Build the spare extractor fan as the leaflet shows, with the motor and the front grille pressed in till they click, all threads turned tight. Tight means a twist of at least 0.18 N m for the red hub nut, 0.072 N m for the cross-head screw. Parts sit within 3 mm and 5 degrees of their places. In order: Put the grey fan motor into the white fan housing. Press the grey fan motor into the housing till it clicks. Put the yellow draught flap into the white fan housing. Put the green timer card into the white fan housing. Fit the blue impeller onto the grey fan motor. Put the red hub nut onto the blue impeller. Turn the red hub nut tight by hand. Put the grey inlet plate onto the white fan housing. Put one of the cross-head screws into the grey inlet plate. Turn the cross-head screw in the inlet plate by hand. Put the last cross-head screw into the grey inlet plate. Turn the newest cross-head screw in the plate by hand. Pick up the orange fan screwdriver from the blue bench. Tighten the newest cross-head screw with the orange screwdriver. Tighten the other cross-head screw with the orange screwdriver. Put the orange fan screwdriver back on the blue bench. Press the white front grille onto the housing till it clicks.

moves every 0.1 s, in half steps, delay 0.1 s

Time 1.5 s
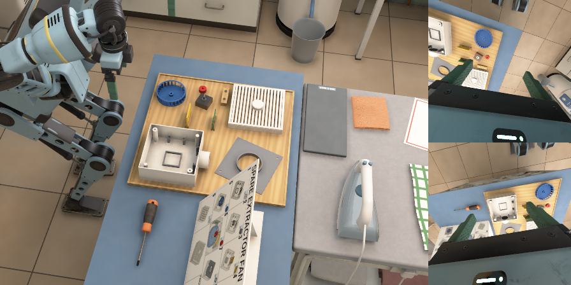C553 R447773505501600499508501600110e377750490 L479775591501600499508500600110e459757655

hold
R500496500 L500496500
R498488500e503494492 L498486500e498488500
R498476500e503484486 L496474500e494474500
R498464500e503472488 L498464500e492462499
R498454500e505464492 L500456500e488458497
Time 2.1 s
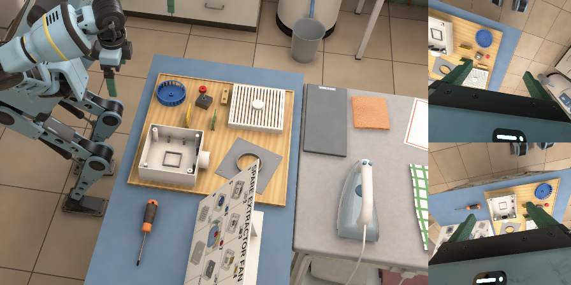C553 R446769505501600499508501600110e378748488 L479771591501600499508500600110e458755655

R500446500500500498500e504460496 L500446500500500498500e485452493
R500448500e504460498 L500448500e485454493
R500456500e502462500 L498454500e488458495
R500460500e502462500 L500460500e490460495
R500460500e500462500 L500460500e492460497
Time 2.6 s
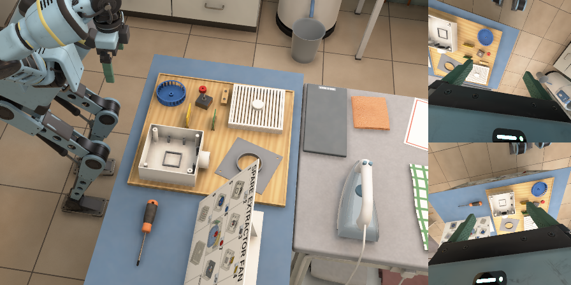C553 R446756505502600500508500600110e379738488 L478757591502600500508500600110e455743653

R500460500e500462500 L500460500e492460497
R500458500e502462500 L500458500e490460497
R500460500e500462500 L500462500e492460497
R500462500e500462500 L500460500e492460497
R500460500e500460500 L500458500e492460497
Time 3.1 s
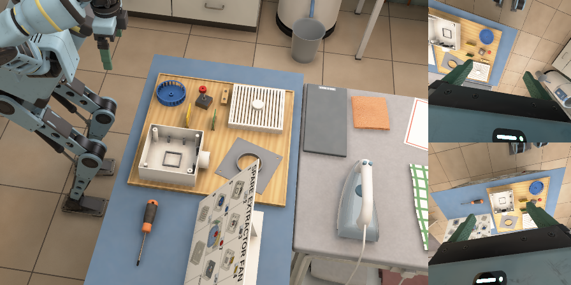C553 R446745505502600499508500600110e379727488 L478746591501600500508500600110e452731652

R498458500e500458500 L500456500e492458497
R498458500e498458500 L500460500e492458497
R500458500e500458500 L500460500e492458497
R502460500e500456500 L502460500e494460498
R502466500e498456498 L502464500e496460500
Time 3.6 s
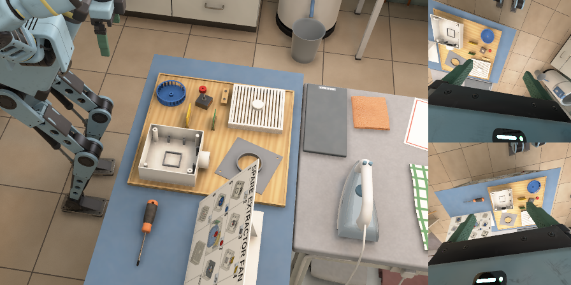C553 R446733505502600499508500600110e379716488 L478735591502600500508500600110e450720651

R502474500e498460494 L502474498e498462504
R504486498500500502500e502474494 L504488498500500502500e500478502
R506498498e506492496 L504500500
L504504500
hold
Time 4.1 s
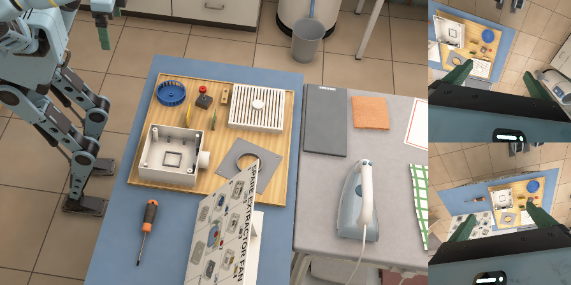C553 R447729505500600499508501600110e379707486 L479731591500600500508500600110e450713652

hold
hold
hold
B500498500
B501495499
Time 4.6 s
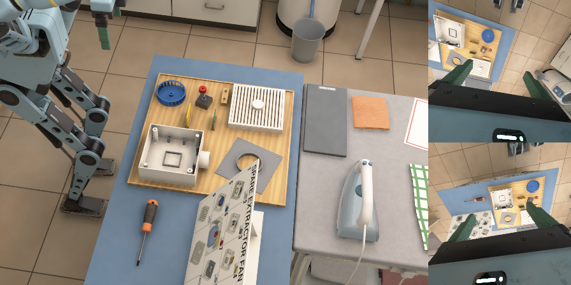C553 R447729505501600499508501600110e379708486 L479731591501600499508500600110e449713652

B502491498
B503488498
B503485498
B503482497
B504479496
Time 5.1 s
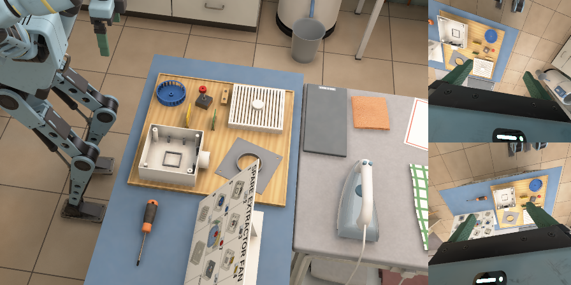C553 R447729499501600499508501600110e379707481 L480731584501600499509501600110e450713646

B505476496
B505474496
B505471496
B506469495
B507467494
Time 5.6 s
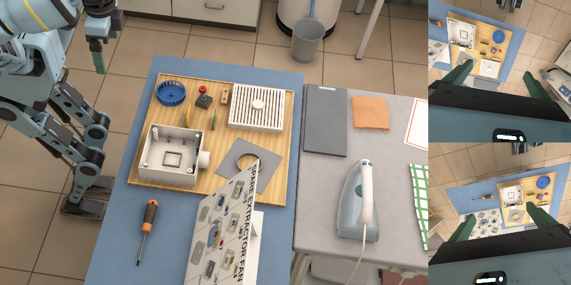C553 R447729483501600499510501599110e379708468 L481730568501600499511501599110e452713631

B507465494
B507464494
B507463494
R498500500 B507462494
B507462494
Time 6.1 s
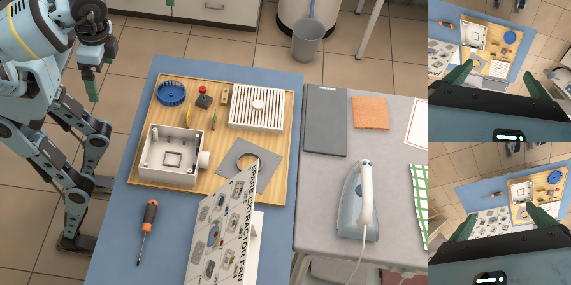C553 R446729462501600499512500599110e378708448 L482730546501600499513500599110e455713610

B508461493
B508460493
B508460494
B507461494
B507462494
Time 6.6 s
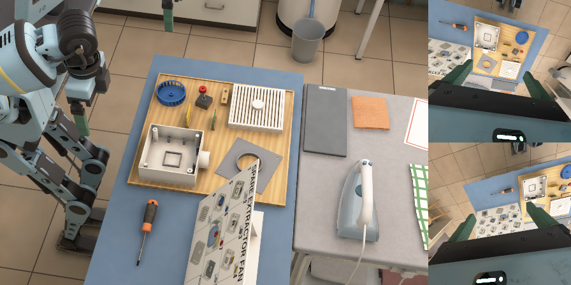C553 R445729438501600499515500599110e376708426 L483730521501600500515500599110e457713586

B507463494
B507464494
B507466494
B507467494
B506469495
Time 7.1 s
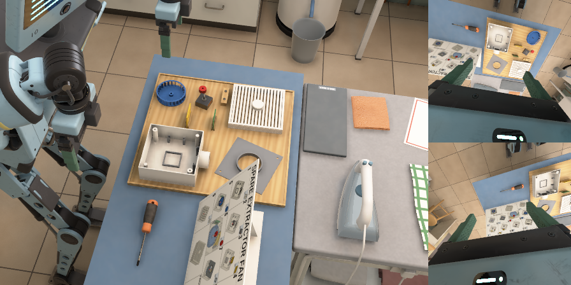C553 R443729417501600499517500599110e374708406 L483730499501600500517500598110e459713564

B505471496
B505474496
B505477496
B504479496
B503482497
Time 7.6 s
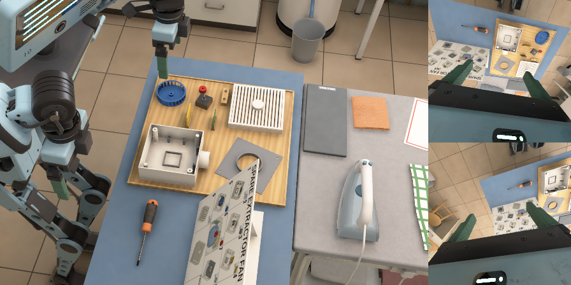C553 R441729401501600499519500598110e372708391 L483730483501600500519500598110e460713548

B503485498
B503488498
B502492498
B501495499
hold
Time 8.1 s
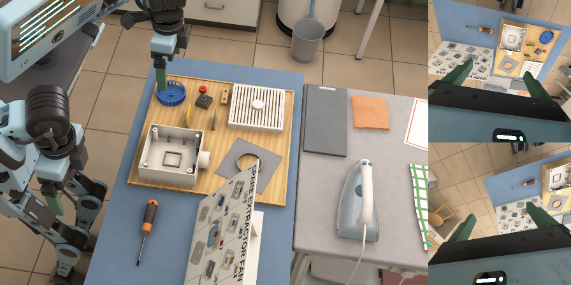C553 R440729393501600499519500598110e371708383 L483730475501600500520500598110e460713539

hold
hold
hold
hold
hold
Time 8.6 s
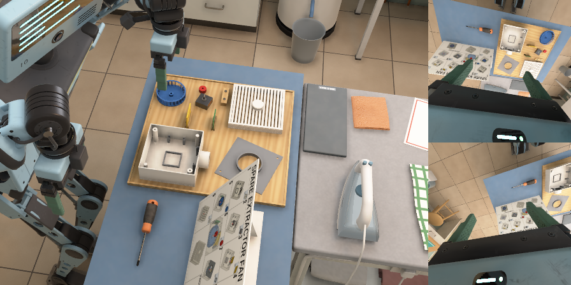C553 R440729394501600499519501598110e371708383 L483730475501600499520500598110e460713539

hold
hold
L503512508500496500460
L506526521500492500460
L511546537500484500460
L512564549500478500472
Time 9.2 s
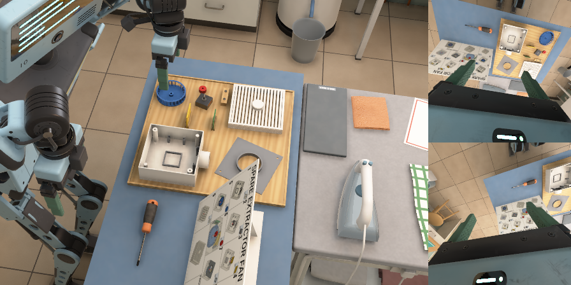C553 R440729393501600499519500598110e371708383 L483733477501600500517500599094e462714542

L515576557500474500500
L517580562500472500500e527524584
L517582562500472502500e519524582
L515582563500472502500
L517582564500472500500
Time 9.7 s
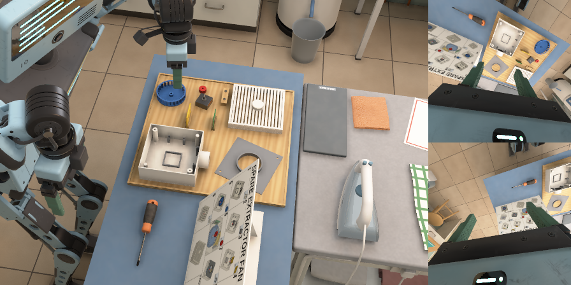C553 R440729394501600499519500598110e371708383 L487753492501600500493501600066e469719564

L517580562500472500500
L517582562500472500500e507532567
L517582564500472500500e501530566
L515582563500472500500
L517584564502472500500
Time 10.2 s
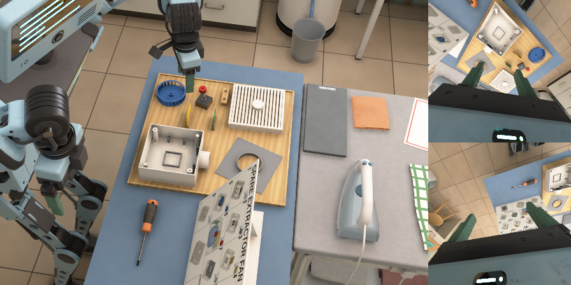C553 R440729394501600499519500598110e371708383 L492776509501600499467501594066e472728583

L517580562502472500500
L517582562500472500500
L517580562500472500500e492536550
L517582564500472500500e488536551
L515582561500472500500e488538547
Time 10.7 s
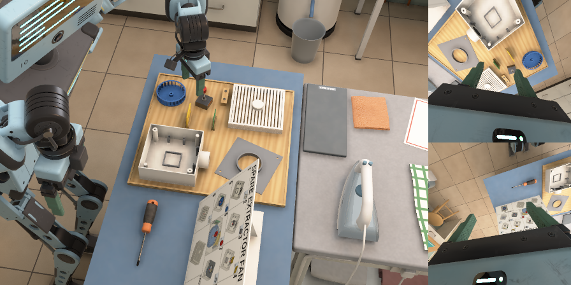C553 R440729394501600499519500598110e371708383 L496798526500600500443500582066e471739599

L517584562500472500500
L517580562500472500500
L517582564500472500500
L517582564500472500500
L515582561500474500500e483536531
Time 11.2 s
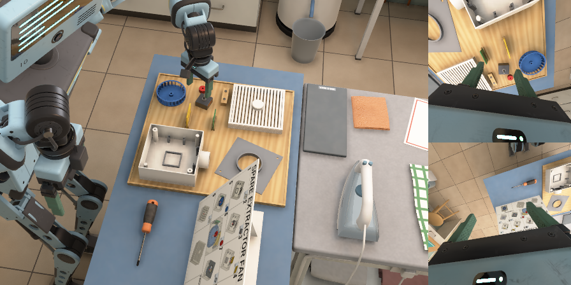C553 R440729393501600499519500598110e371707383 L501821543500600500423500564066e467751611

L515578557502474500500e488528525
L514570551502476500500
L511554537500484500500
L506536525500490498500
L503518512
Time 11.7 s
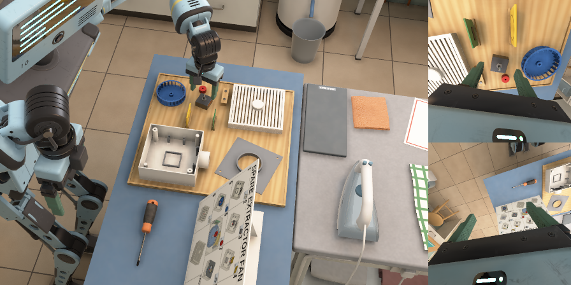C553 R440729394501600499519500598110e371708383 L504840557499600500411499546066e464760617

L500504502500498500500
hold
hold
L500500500
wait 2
L502526502
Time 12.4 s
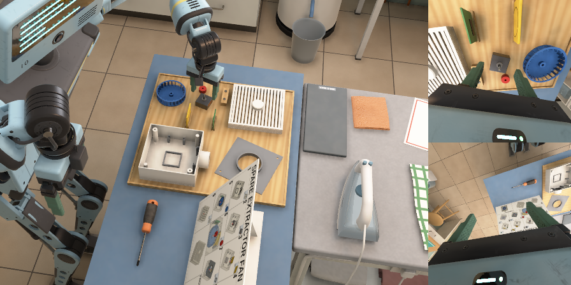C553 R440729394501600499519501598110e371708383 L505843559500600500410500544066e463761618

L504552506e504532500
L502554506
L502540502
L500524500
L500506500
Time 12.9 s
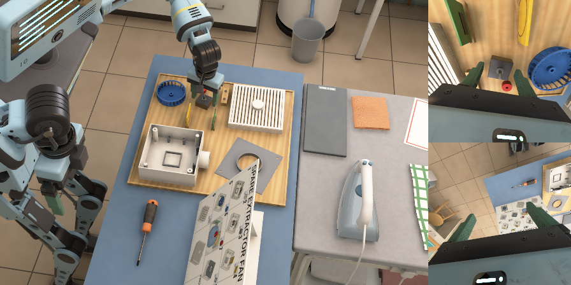C553 R440729394501600499519501598110e371707383 L505853560500600500410500544066e465766617

hold
L500500500500500500467
L500500500
hold
hold
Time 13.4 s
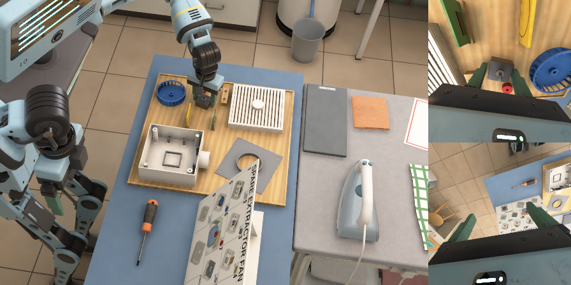C553 R440729394501600499519501598110e371707383 L505854560500600500410500544046e465767617

hold
hold
L498484496500502500500
L497466492500506500500
L494442479500512500500
L487424465500520500500
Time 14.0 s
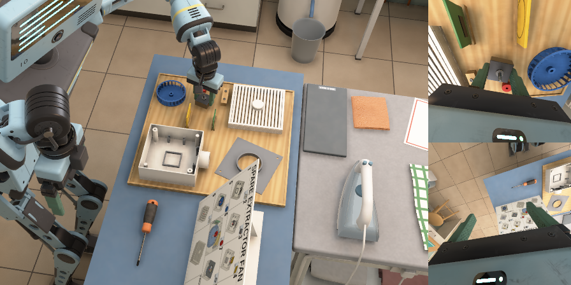C553 R440729394501600499519501598110e371707383 L505850559500600500411500546044e465766617

L478430444500532500500
L470448425500544500500e527472464
L463470411500554500500e538476447
L462482403500560500500e543480435
L460488398498562500500e544484427
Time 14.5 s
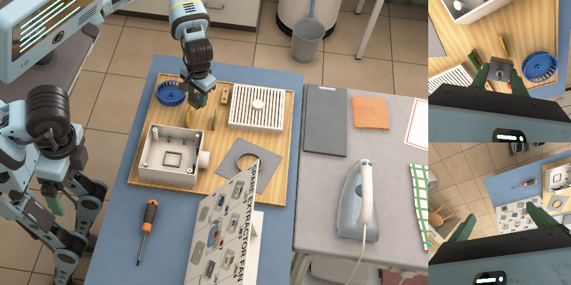C553 R440729394500600499519501598110e371708383 L498836542500600501431500573044e470759610

L458496398500562502500e545490419
L458498398500562502500e541494413
L460496398498560500500e536496409
L462500405498556500500e530496408
L463506415500552502500
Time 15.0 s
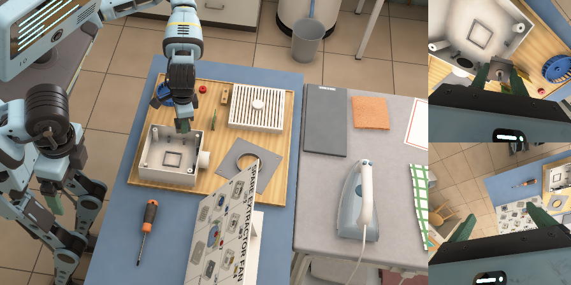C553 R440728394501600499519501598110e371707383 L488834514501600500483500599044e481756587

L475500436500538500500
L485504461500524500500
L493502483498512500500
hold
hold
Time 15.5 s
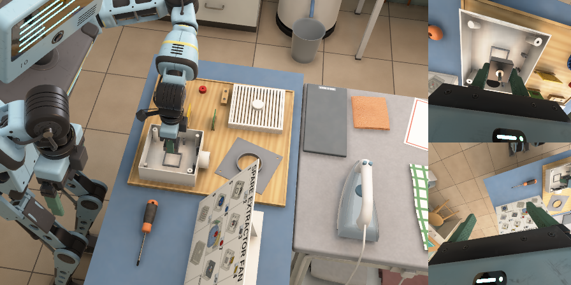C553 R440729393501600499519501598110e371708383 L481835500500600501514499599044e485757572

hold
hold
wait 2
L500514500
L498532498
L498548498
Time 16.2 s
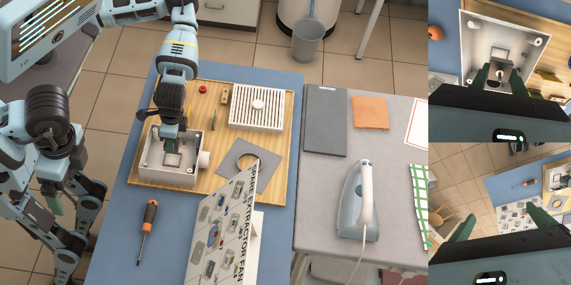C553 R440729394501600499519500598110e371708383 L482836500500600500514500599044e485758573

L500554498500498500500
L500550498
L498540498
L498528500
L500516500
